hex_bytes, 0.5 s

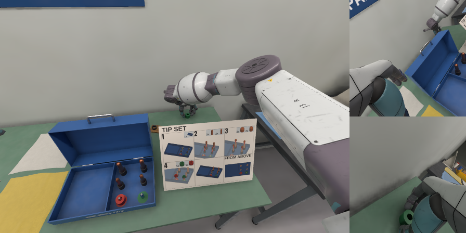R 90 624 720, 6 100 0, 87 -6 48, 39, tips 22 29 153, 30 89 154, 6 88 154. L -553 293 196, -1 100 1, -28 1 -96, 119, tips 22 14 152, 30 -130 154, 6 -130 154. Base. Head -10 42. Camera 649, 0 67 74, 100 0 0

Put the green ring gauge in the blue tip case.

800800800800800800C687F68468017FF7CA80D7F37E3802800800800800800800000800800800800800800800800800800800800800800
